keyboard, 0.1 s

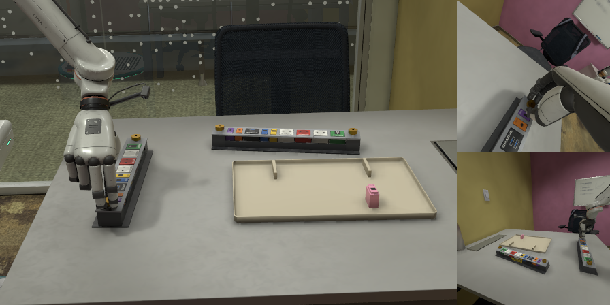R -282 673 1257, 0 100 0, 6 0 -100, 17, tips 21 47 176, 33 86 178, 9 85 177, -14 57 87, -30 57 78. Base. Camera 741, -1 41 91, 100 2 0

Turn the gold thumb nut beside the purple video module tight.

> e11 x15 thumb 0 1 0 ring 0 0 -2 little 0 1 -1
